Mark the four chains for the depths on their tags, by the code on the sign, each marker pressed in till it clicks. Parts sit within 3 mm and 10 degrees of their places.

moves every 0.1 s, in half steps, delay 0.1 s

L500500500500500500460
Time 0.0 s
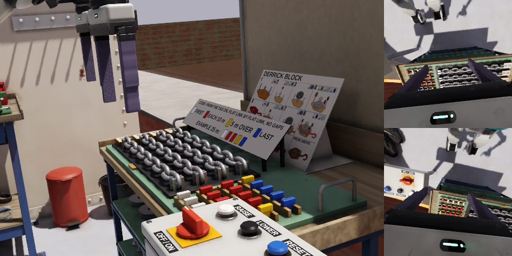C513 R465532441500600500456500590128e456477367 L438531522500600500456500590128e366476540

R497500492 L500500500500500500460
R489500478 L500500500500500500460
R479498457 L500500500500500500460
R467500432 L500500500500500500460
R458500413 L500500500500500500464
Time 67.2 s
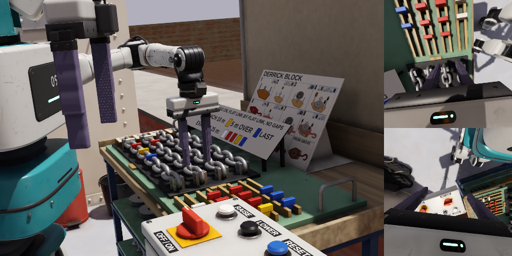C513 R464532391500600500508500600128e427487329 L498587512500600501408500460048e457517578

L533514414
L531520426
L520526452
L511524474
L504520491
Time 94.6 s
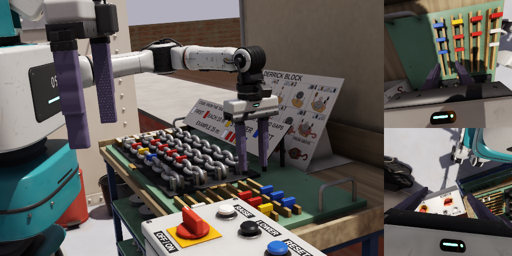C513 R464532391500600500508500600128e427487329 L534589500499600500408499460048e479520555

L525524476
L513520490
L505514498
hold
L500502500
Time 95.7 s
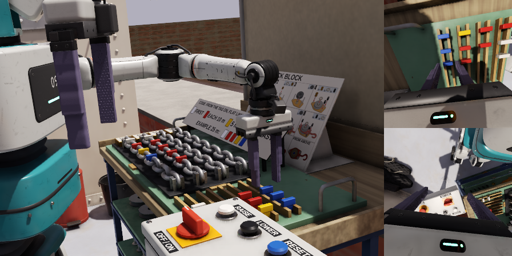C513 R464532391500600500508500600128e427487329 L539598495500600500408500460048e484525546

L500514500
hold
L500500500
L500500500500500500460
L500500500500498500460
L500500500500500500460
hold
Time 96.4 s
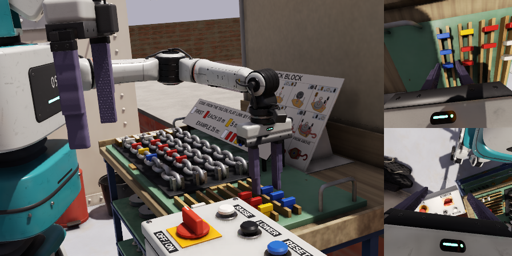C513 R464532391500600500508500600128e427487329 L539602495500600500408500460048e484526546

L500500500500500500500
L500500500500498500467
L500496500
L500484500
L499468502
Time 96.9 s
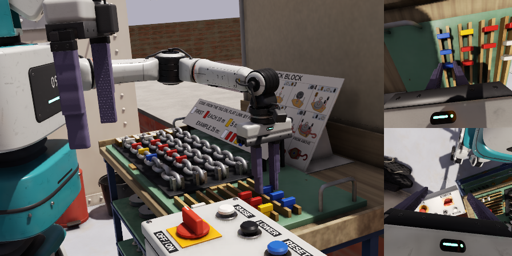C513 R464532391500600500508500600128e427487329 L539601495500600500409500460033e484526546

L494444504
L486426512
L464430535
L438450555
L425474566e445484581
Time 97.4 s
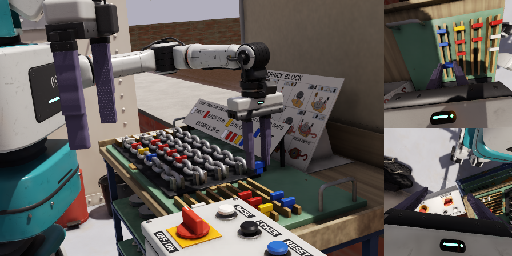C513 R464532391500600500508500600128e427487329 L533585500501600500408501460033e481520551

L421490571e436494582
L421498571e432500576
L421502571
L418504572
L418504572
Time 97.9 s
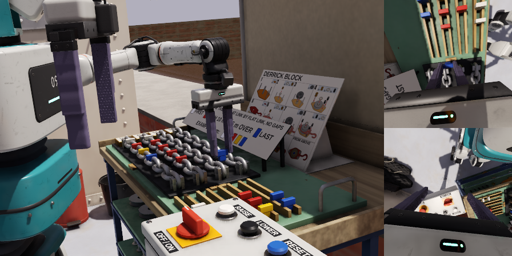C513 R464532391500600500508500600128e427487329 L512583520501600500408501460033e463518574

L424506568
L434512559
L452514543
L470514526
L486514514
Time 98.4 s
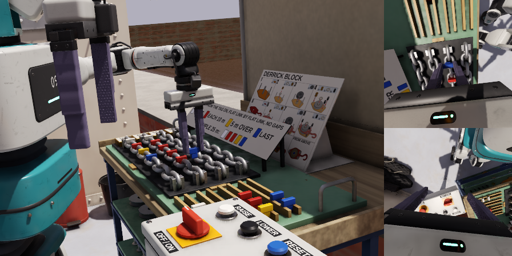C513 R464532391500600500508500600128e427487329 L495585535500600500408500460033e441521587

L495512507
L499508502
L500502500
hold
hold
L500514500
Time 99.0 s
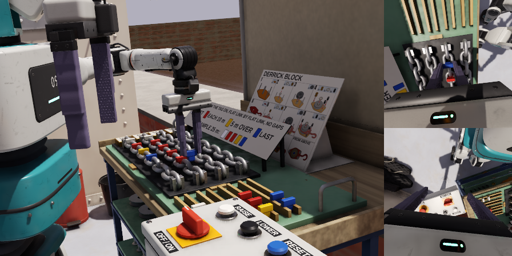C513 R464532391500600500508500600128e427487329 L493587536500600500409500460033e439522588

L501528498
L501534498
L500534500
L498534499
L500534500
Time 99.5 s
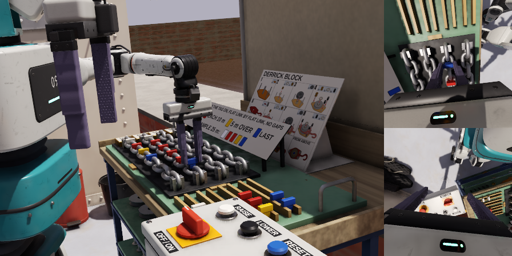C513 R464532391500600500508500600128e427487329 L493594536500600500408500460033e439523588

L500528500
L500528500
L500514500
L500498500
L500494500
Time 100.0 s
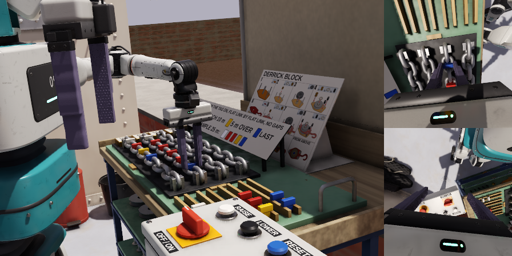C513 R463532391500600500508500600128e427487329 L493597536500600500409500460033e439524588

hold
hold
hold
L500500500
hold
